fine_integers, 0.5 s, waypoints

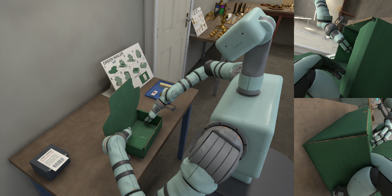R 486 -119 22, 52 6 -85, -4 100 5, 3, tips 10 26 104, 17 40 103, 3 42 104. L 477 99 73, 44 -25 -86, -1 96 -29, 60, tips 12 -1 104, 18 -73 105, 3 -73 105. Base. Camera 20 599 804, 44 -68 -58, -84 -55 0
48556,-11914,2203,-344,25955,804,287,995,2580,10415,1743,4037,10259,348,4216,10433,47749,9853,7321,-1004,26636,-3867,5978,1244,-62,10440,1754,-7337,10510,341,-7264,10529,0,0,0

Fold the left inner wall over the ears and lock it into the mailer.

48649,-12041,1639,-395,25849,922,0,1734,6453,8228,1620,2234,9097,513,2520,9337,47847,10290,4872,-1136,26007,-1912,5358,1261,-38,10447,1753,-7079,10508,345,-6304,10533,-12,-3,-1
